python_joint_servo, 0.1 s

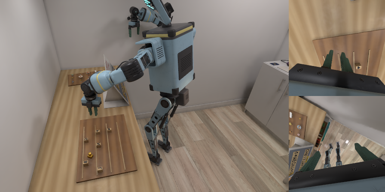R joints 108 34 -72 90 -84 111 -121, 480 -185 357, 0 0 -100, 0 -100 0, 110. L joints 84 117 -102 105 -90 62 -74, 155 652 84, 0 1 -100, -88 -47 0, 25. Torso joints 503. Base. Camera -643 1217 849, 48 -68 -56, -81 -59 2
right.servo_j([1.883, 0.587, -1.258, 1.576, -1.463, 1.944, -2.118])
right.gripper.move(0.110)
left.servo_j([1.464, 2.037, -1.773, 1.836, -1.567, 1.085, -1.297])
left.gripper.move(0.025)
torso.move(0.503)
base.move(0.000, 0.000, 0.000)

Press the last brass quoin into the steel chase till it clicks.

right.servo_j([1.881, 0.587, -1.259, 1.575, -1.464, 1.944, -2.118])
left.servo_j([1.479, 2.104, -1.818, 1.731, -1.503, 1.065, -1.567])
